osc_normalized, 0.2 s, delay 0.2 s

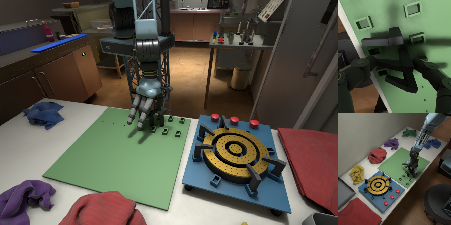R 387 374 78, 3 -1 -100, 100 -8 3, 57, tips 0 -42 176, 30 125 157, 0 39 178, -30 121 160. Camera 889 744 533, -70 -39 -60, -47 88 -3

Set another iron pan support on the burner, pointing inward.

[0.004, 0.006, 0.039, 0.000, 0.000, 0.000, 0.49, 0.000, 0.019, -0.004, 0.000, -0.029, 0.020, 0.000, -0.020, -0.007, 0.000, -0.038, 0.031]
